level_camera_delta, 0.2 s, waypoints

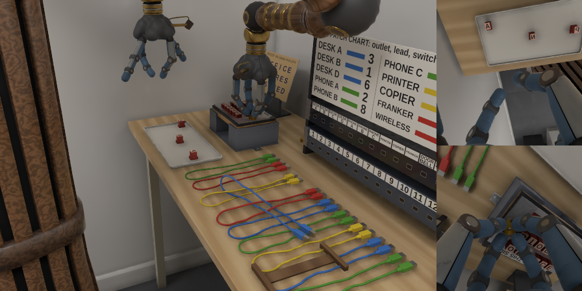R 108 426 1195, -1 100 4, -25 -4 97, 18, tips 0 -19 179, 19 0 179, 0 19 179, -18 0 179. L -195 325 1265, 0 100 0, 86 0 -51, 22, tips 0 21 179, 146 0 158, 0 -21 179, -146 0 157. Camera 550, 0 42 91, 100 0 0

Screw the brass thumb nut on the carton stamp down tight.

R500502500500452500501t500500500i500500500m500499500r500500500 L500500500500500500499t500499499i500500500m500500500r501500500
